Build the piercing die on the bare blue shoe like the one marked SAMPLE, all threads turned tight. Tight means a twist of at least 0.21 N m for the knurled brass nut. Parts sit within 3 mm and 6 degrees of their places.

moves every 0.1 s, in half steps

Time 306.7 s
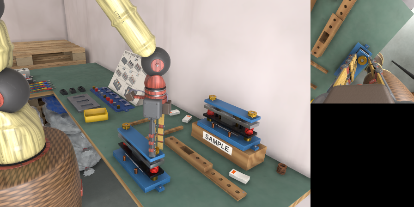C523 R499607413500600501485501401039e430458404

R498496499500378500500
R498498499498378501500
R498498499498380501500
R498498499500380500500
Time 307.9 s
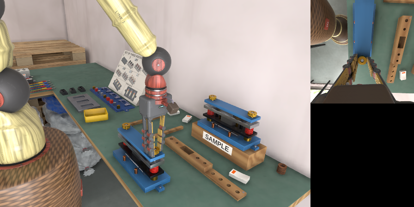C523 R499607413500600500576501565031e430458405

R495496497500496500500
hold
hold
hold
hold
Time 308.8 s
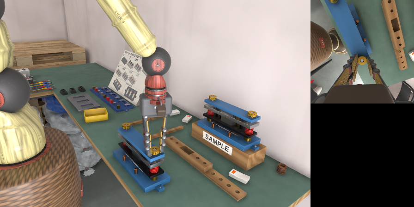C523 R499607413500600500599500512030e430458404

R496496499500624500500
R496496499500624500500
R496496499500624500500
R498496499502624499500
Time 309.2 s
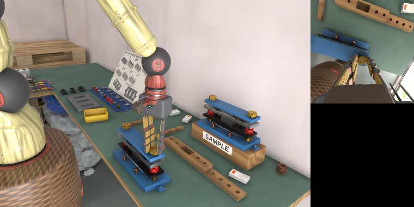C523 R499607413500600500575500434030e430458404

R498496499502624499500
R498496499502624499500
R498496499502622499500
R498496499502620499500
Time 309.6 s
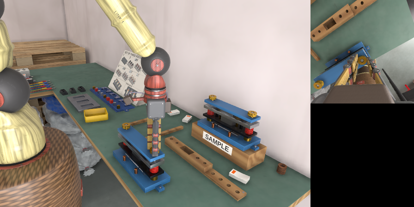C523 R499607413500600500499500400030e430458404

R498496499502620499500
R498496499502622499500
R498496499502622499500
R498496499502622499500
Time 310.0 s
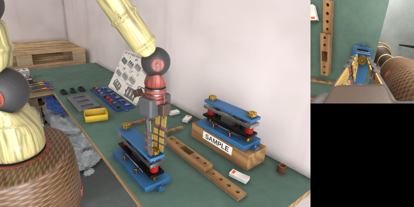C523 R499607413500600499424500435030e430458405

R499496498502622499500
R499496498501622498500
R499494498501620498500
R499494498499620498500
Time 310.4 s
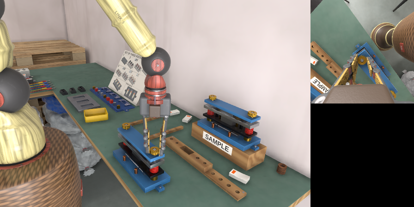C523 R499607413500600500401500513030e430458404

R499494496499622498500
R497494497499618498500
R497494497500598500500
R497496497500574500500
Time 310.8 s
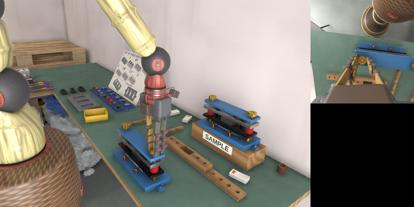C523 R499607413500600500435500576031e430458404

R497496497500548500500
R497496497500528500500
hold
R497496497500504500500
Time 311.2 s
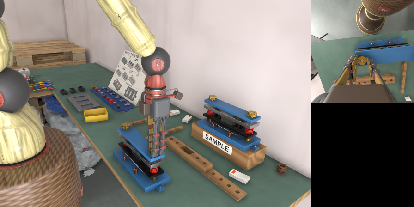C523 R499607413500600500450500586030e430458404

hold
hold
R498496499500514500500
R497496497500526500510
R497496497500524500509
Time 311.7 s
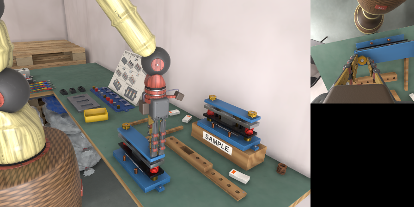C523 R499607413500600500459500591030e430458404

hold
hold
R499498498
hold
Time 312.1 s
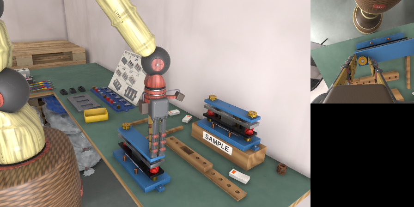C523 R499607413500600500462500592040e430458404

hold
hold
hold
hold
R496476501500490500507
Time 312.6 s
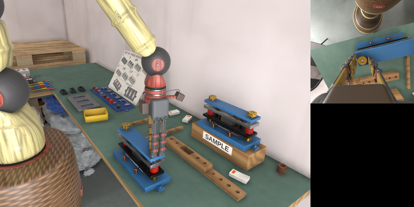C523 R499607413500600499461500592040e430458404

R492456507500476500500
R486442517500442500500
R477448528500412500500
R475460536500390500500
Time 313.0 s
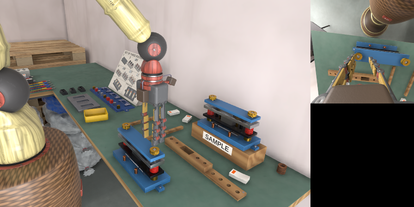C523 R496597417501600499424501566047e422455405

R473472537500384500500
R475482536501380502500
R475486536501380502500
R475492534501380502500
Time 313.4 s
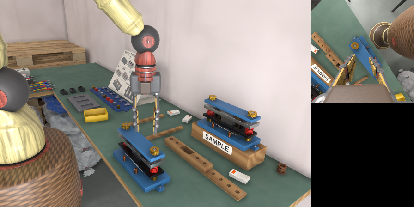C523 R491593425501600500401501488047e416453406

R473494535500382500500
R473496535500382500500
R473498535501380502500
R473500535501380502500
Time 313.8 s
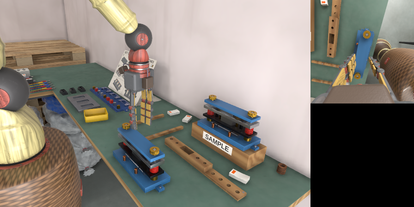C523 R486593432500600500443500418047e413453406

R473502535501382502500
R473502535500382500500
R473504535500380500500
R475504534501380502500
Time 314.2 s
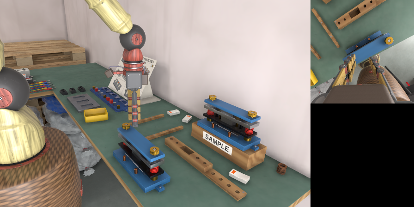C523 R480594440501600499523499403047e411453408

R475506534501380502500
R475506536502382501500
R473510535502382499500
R475512534502382499500
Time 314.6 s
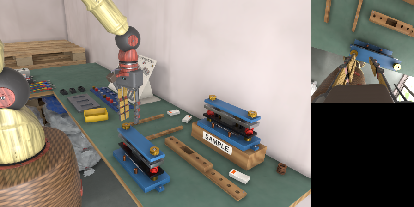C523 R475597448500600500587500451047e411453410

R475518534500384500500
R478526531501396502500
R480536525501414502500
R487538512502448501500
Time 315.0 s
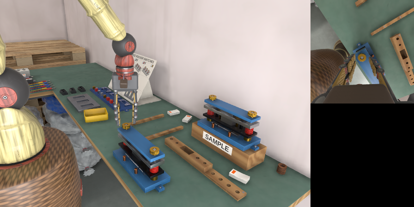C523 R471603454499600499599501517047e414455414

R495532504502480499473
R497518497
R499506496
hold
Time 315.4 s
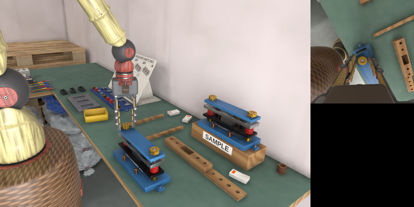C523 R471607454499600500598501520041e417456416

hold
hold
hold
hold
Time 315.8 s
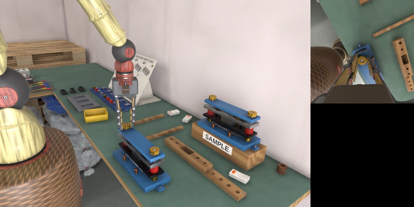C523 R471607454500600500598500520030e417456416

hold
hold
R497496497500544500500
R497496497500588500500
R497496497500614500500
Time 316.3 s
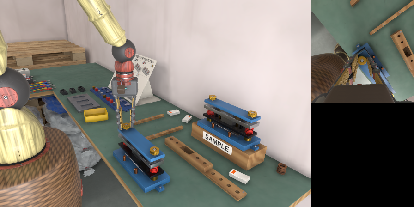C523 R471607454500600500600500492030e417456416

R498496499500618500500
R498496499502618499500
R498496499502618499500
R498496499502618499500
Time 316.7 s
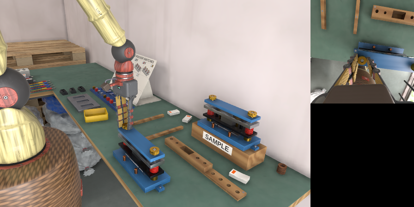C523 R471607454500600500563500423030e417456416

R498496499500616500500
R498496499502616499500
R498496499502618499500
R498496499502618499500
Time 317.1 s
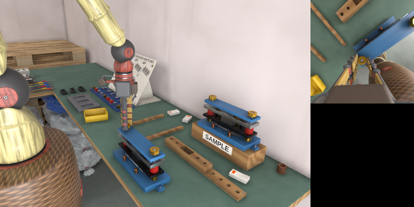C523 R471607454501600500488500401030e417456416

R498496499502616501500
R499496498502616501500
R499496498502618499500
R499496498500618500500
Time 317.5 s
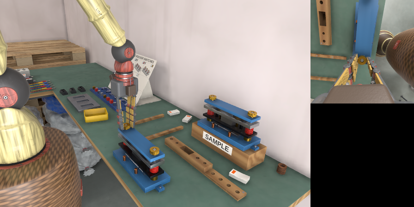C523 R471607454500600500420500440031e417456416

R499496498500618500500
R499496496502616499500
R497496497502614499500
R497496497500596500500
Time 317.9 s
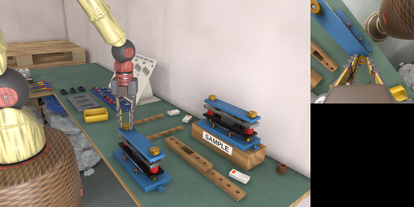C523 R471607454500600500401500515031e417456416

R497496497498574501500
R498496499500546500500
R499496498500526500500
R499496496500512500500
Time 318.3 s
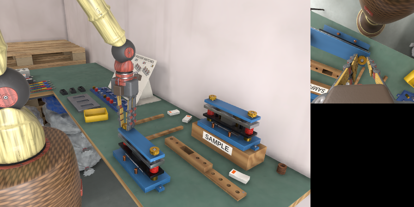C523 R471607454500600500413500550030e417456416

hold
hold
R499496496500512500500
R499496496500522500510
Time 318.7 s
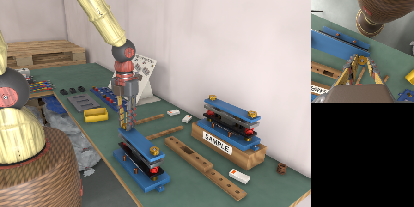C523 R471607454500600500416500553030e417456416

R497496497499518498509
R497496497499510498500
hold
hold
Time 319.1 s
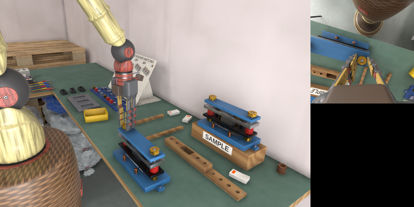C523 R471607454500600500420501561039e417456416

hold
hold
hold
hold
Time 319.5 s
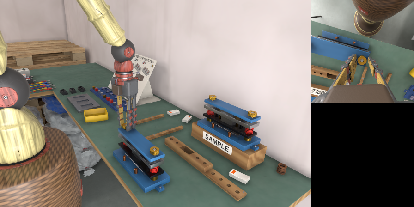C523 R471607454500600499421501561039e417456416

R499482496
R499462496500500500540
R499434496500500500540
R497418497500500500540
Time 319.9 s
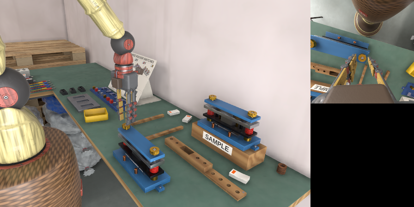C523 R471598454501600499421501561039e413454413

R498404499500500500540
R497404497501500502540
R499414496501500502540
R499428498501500502540
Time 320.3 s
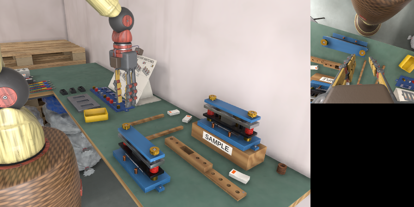C523 R471580454500600500421500561050e402450405

R499446498498500501539
R499462498
hold
R497492497
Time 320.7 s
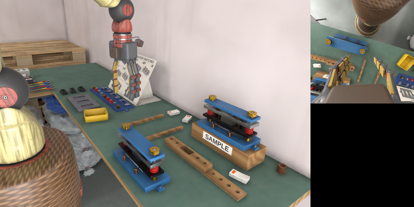C523 R471574454500600499421501561085e398449403

hold
hold
hold
hold
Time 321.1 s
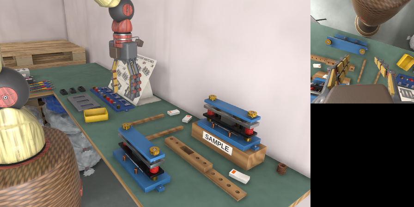C523 R471574454500600499421501561086e398449403

hold
hold
hold
hold
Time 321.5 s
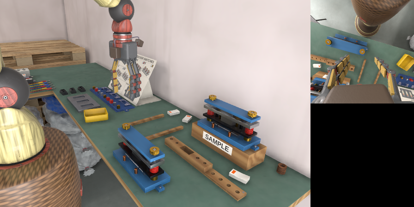C523 R471574454500600499421501561086e398449403

done
